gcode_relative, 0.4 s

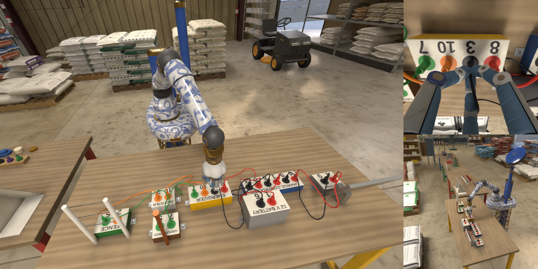R 566 191 96, -1 0 -100, 47 88 0, 1, tips 0 -9 147, 7 4 147, -8 4 147. Base. Camera 1035 107 714, -80 8 -60, 14 99 -6

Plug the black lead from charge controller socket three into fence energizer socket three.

G91 G1 X0.1 Y0.2 Z0.8 A0.0 B0.0 C0.0 S3.3
M100 (thumb) 0.0 -0.8 -0.6
M100 (index) 0.6 0.1 -0.5
M100 (middle) 0.2 0.2 -1.0
